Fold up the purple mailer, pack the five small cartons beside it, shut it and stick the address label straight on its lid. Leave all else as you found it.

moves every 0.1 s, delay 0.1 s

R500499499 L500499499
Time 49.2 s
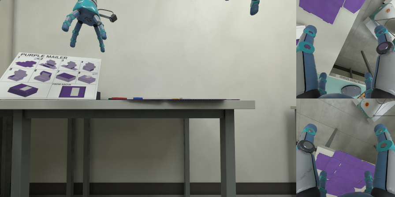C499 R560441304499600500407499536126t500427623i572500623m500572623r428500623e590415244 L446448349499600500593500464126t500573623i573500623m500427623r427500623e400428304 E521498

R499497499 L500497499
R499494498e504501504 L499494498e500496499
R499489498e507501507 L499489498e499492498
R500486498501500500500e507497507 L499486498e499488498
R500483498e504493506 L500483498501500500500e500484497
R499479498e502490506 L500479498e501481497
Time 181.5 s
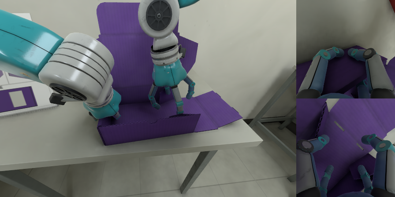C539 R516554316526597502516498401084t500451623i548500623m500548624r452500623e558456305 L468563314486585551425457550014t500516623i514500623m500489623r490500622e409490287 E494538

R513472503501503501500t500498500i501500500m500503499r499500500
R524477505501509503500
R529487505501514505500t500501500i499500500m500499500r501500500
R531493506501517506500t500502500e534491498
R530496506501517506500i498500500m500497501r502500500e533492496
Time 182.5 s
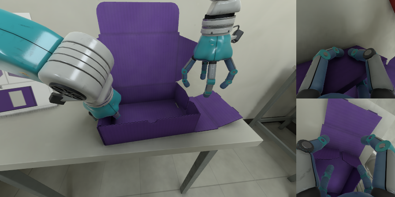C539 R540542321510600498469501405078t500453623i544500623m500545623r455500623e586445301 L468562314485584551425457550014t500516623i514500623m500489623r490500622e409490287 E494538

R533499506501517505500t500500499i502500500m500502500r499500500
R537502507501517505500t500500499
R541510507501514505500t500501500
R544518508501509503500
R544524508501504501500t500500501e522514491
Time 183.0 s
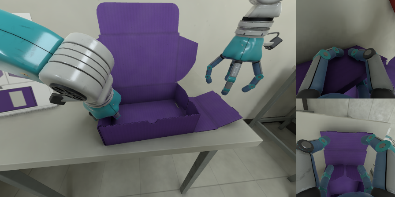C539 R559545324500600498443498418078t500454623i546500623m500546623r454500623e604446294 L468563314485584551425457550014t500516623i514500623m500489623r490500622e409490287 E494538

R543528507e517515493
R536524506500500500500e513515495
R521514503
hold
L500507499
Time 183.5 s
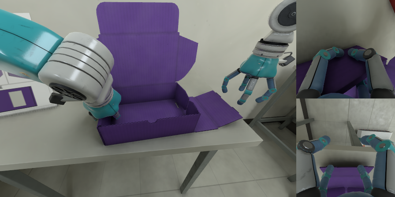C539 R576556327499600499442498419079t500454624i546500623m500546623r454500623e613453290 L468563314485584551425457550014t500516623i514500623m500489623r490500622e409490287 E494538

hold
hold
R500509500
R500518500 Lt500487493i481500489m500518489r517500489
R499521500 Lt500485492i478500487m500520487r520500487
R497518500 Lm500521487
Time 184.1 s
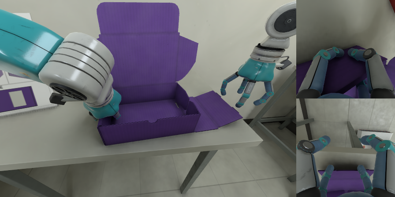C539 R576560327499600499442499419079t500454624i546500623m500546623r454500623e612455291 L468563314486584551425457550013t500516623i514500623m500489622r490500622e409490287 E494538

R494510499500500501500 Li478500487
R492503498500500503500r499500500
R490497497499500509500r497500500
R488494497497500514500
R486493497497499516500m500504500r494500500
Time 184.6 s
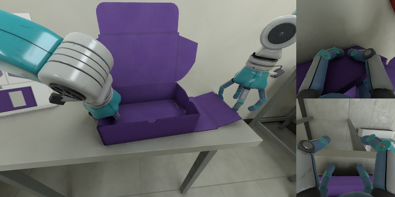C539 R575564327494600498441495419076t500454624i546500623m500543623r458500623e613459291 L468563314486585551425457550013t500515623i513500623m500489622r490500622e408490287 E494538

R484493497498499516500m500505500r493500500
R479495496498499515500m500506500e507508495
R474497495497499515500r492500500
R466499494497499514500m500507501r491500500
R462504492497500513500m500507501r491500500
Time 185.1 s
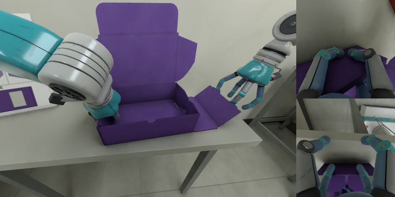C538 R568559326464593495446475420076t500454624i546500623m500543623r458500623e621464286 L468563314485584551425457550013t500515623i513500623m500489622r490500622e408490287 E494538

R467500496497500514500m500504500r499500500
R471498495497500517500m500499500r501500500
R473498495497500518500
R476498496497500519500m500499500
R480498497497500519500r499500500
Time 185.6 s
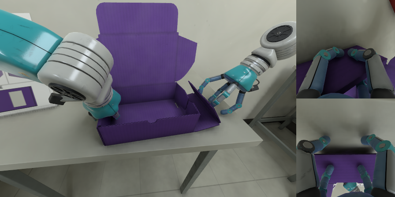C539 R550560323439579489456456421080t500454624i546500623m500547623r454500623e622476285 L468563314485585551425457550013t500515623i513500623m500489622r490500622e409490287 E494538

R484498497497500518500
R488496498498500513500m500499500
R490493499499500507500e501513495
R488487498500500503500r499500500e501507497
R486482497500500500500t500501499e501500499
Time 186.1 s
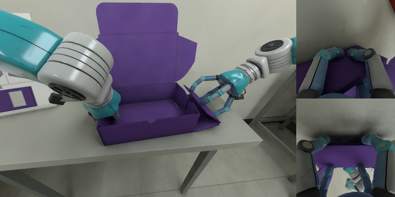C539 R542558322421560487470443423080t500453624i547500623m500547623r454500623e623488281 L468563314486585551425457550013t500515623i513500623m500489622r490500622e409490287 E494538

R480477496501500495500t500503499i495500500m500496499r505500500e498487506
R473475496502500489500t500507499i489500499m500491499r511500499e491475515
R469483496502500488500t500509500i487500499m500488499r513500499e483475521
R469493496502500489500t500505500i492500500m500494500r506500500e476479524
R479501496502500486500t500506500i493500500m500495500r504500500
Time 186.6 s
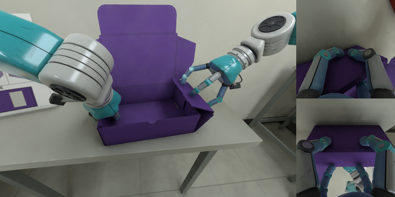C539 R531549320428569488464449422068t500458623i541500623m500539623r461500622e620481286 L468563314486585551425457550013t500515623i513500623m500489622r490500622e409490287 E494538

R488503498502500482500t500503500i496500500m500499500
R493505499503500481500t500497500i504500500m500506500r494500500
R494505499503500481500t500492500i510500500m500511500r489500500
R494506499503500480500t500491500i511500500r487500500
R495506500503500480500t500495500i506500500m500506500r490500500e460477517
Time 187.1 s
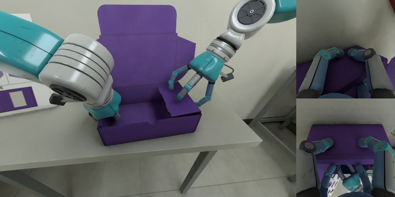C539 R524551319452587491451465420069t500458623i541500623m500540623r459500623e606468297 L468563314485585551425457550013t500515623i513500623m500489622r490500622e409490287 E494538

R497505500504500480500i501500500r494500500
R497505500504500480500r500500501
R497506500503500480500r503500500
R497507500503500481500m500499501r504500500
R498505500503500488500r503500500
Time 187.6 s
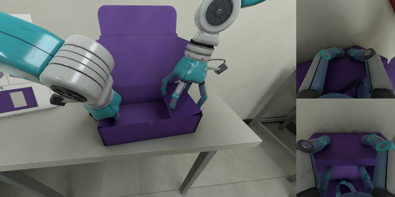C539 R522555319487599497442490419080t500453623i547500623m500547623r451500623e585459304 L468563314485585551425457550013t500515623i513500623m500489622r490500622e409490287 E494538

R499502500501500494500t500501500r503500500
hold
R500500500
hold
Rr501500501
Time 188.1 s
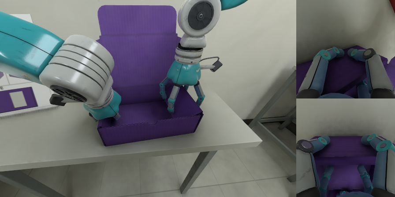C539 R522556319499600499441498419079t500454623i547500623m500546623r453500623e577458305 L468563314486585551425457550013t500515623i513500623m500489622r490500622e409490287 E494538

Ri496500500m500496499r505500500
R501500500501500500500i495500500
R502501501502500500500i499500500m500495500r505500500
R502501501504500500500m500495500r505500500
R502501501506500500500i501500500r505500500
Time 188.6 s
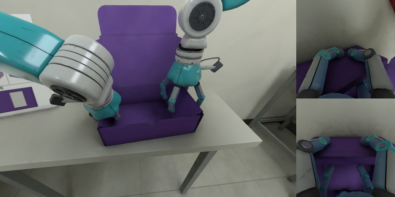C539 R522556319499600500442499419077t500454623i545500623m500544623r456500623e577458305 L468563314485585551425457550013t500515623i513500623m500489622r490500622e409490287 E494538

R503501501507500501500m500495500r505500500e498493499
R503501502508500501500t500499500r505500500
R504501502509500500500m500495500r505500500
R503500502509500501500r505500500
R503501501509500501500m500499500r505500500
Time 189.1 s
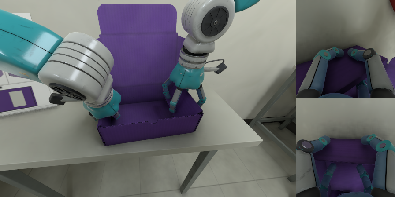C539 R523556320498599513441510420076t500454623i546500623m500542623r463500623e577454305 L468563314486585551425457550013t500515623i513500623m500489622r490500622e409490287 E494538

R503501502509500501500m500501500r505500500
R502501502509499501500r505500500
R503502502510500501500r505500500e498503501
R503502502510500500500r505500500
R502501502509500501500m500499500r505500500
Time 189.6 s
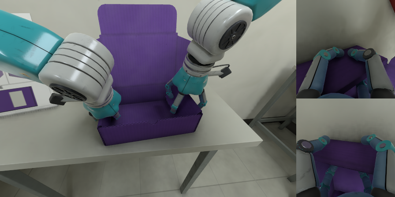C539 R524558321496595530441522422078t500453623i546500623m500544623r470500623e577455305 L468563314485585551425457550013t500515623i513500623m500489622r490500622e409490287 E494538

R502502502509500501500m500499500r505500500
R503502503510500501500t500506500i491500500m500492499r507500498
R503503503510499501500t500507500i490500499m500490499r508500497
R503502502509500501500
R503502502508500500500t500507499i492500499m500491499r509500497
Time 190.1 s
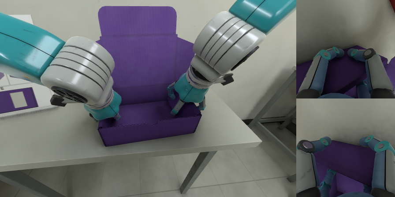C539 R525559322494588546441534427069t500458623i540500623m500540623r475500623e578460305 L468564314486585551425457550013t500515623i513500623m500489622r490500622e409491287 E494538

R503502502507500500500t500507499i492500499m500490499r511500497
R503502502504500500500t500507499i492500499m500489498r512500497
Rt500505499i493500499m500489498r512500496
Rt500504499i494500498m500489497r513500495
Rt500504499i495500499m500488497r513500495
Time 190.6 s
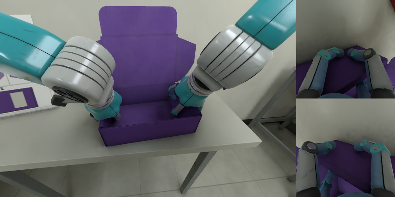C539 R525560323492583555441540430054t500467622i529500621m500534622r479500622e578464306 L469564314486585551425457550013t500515623i513500623m500489622r490500622e409491287 E494538

Rt500504499i495500498m500487496r514500494
Ri495500499m500486496r515500493
Rt500503499i495500499m500489497r514500493
Rt500503500i495500499m500490497r515500493
Rt500503499i494500498m500490496r515500492
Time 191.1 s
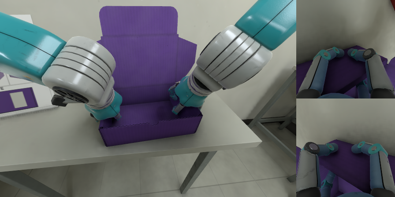C539 R525560323492583555441540430041t500472620i524500620m500526621r483500621e578464305 L469564314486585552425457550013t500515623i513500623m500489622r490500622e409491287 E494538

Rt500503499i493500497m500489496r516500491
Rt500503499i491500497m500489496r517500491
Rt500504499i490500496m500488496r518500490
Rt500505498m500488495r518500489
Rt500505498i489500495m500488495r519500488
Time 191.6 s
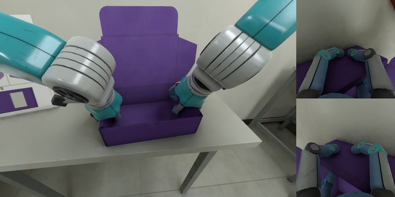C539 R525560323492583555441540430034t500475620i523500620m500522620r485500621e578464305 L469564314486585552425457550013t500515623i513500623m500489622r490500622e409491287 E494538

Rt500505498i488500495m500488495r520500488
Rt500506498i487500494m500488494r520500487
Rt500507497i486500494m500488494r521500486
Rt500507497i485500493m500488494
Rt500508496i484500492m500488493r522500484
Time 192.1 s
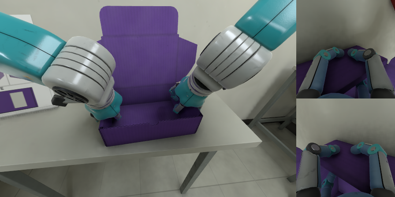C539 R525560323492583555441540430029t500476619i522500619m500518619r487500620e578464305 L469564314486585552425457550013t500515623i513500623m500489622r490500622e409491286 E494538

Ri483500491m500487493r523500483
Rm500486492
Rt500508497i483500492m500487493
hold
hold
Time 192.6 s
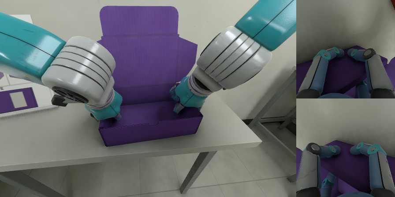C539 R525560323493584554441541430025t500478618i521500619m500516617r488500620e578464305 L469564314486585552425457550013t500515623i513500623m500489622r490500622e409491286 E494538

R502500500
R502502500500501500500
R502504500
R501506500m500490494
R501506500500500498500i485500493
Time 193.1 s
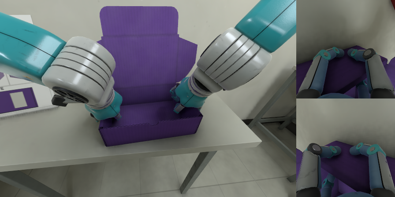C539 R526561323493583555441541431021t500479618i520500618m500514617r489500619e578464306 L469564314486585552425457550013t500515623i513500623m500489622r490500622e409491287 E494538

R501507499t500505498r520500486
R500506499499500498500m500493496
R500506499i487500494
Rm500494497
hold
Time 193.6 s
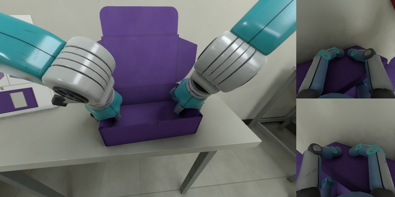C539 R526562324495583555442543430017t500481618i518500617m500511615r491500618e577465306 L469564314486585552425457550013t500515623i513500623m500489622r490500622e409491287 E494538

Rt500503499i490500496m500496498r517500488 Lt500487492i480500487m500519487
R501506500500500500500t500499501i495500499m500501501r512500492 Lt500488493i481500489m500518489r517500489
R502507500501500500500t500496502i498500501m500505503r509500495 Lt500489494i483500490m500517490r516500490
R502508500502501498500t500495502i501500501m500507503r507500496 Lm500516491r515500491
R502509500503501496500t500495501i503500502m500507503r505500498 Lt500490495i484500491m500515491
